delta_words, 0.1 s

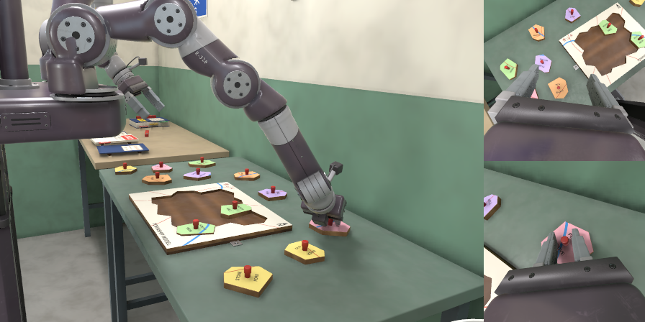R 239 397 989, 37 60 71, 89 0 -46, 30. L -289 178 1339, 67 73 -10, -28 13 -95, 94. Base. Camera 431, 1 25 97, 100 -2 0

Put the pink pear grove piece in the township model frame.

R right 0 tipaway 0 close 30 L right 0 tipaway 0 B500500500
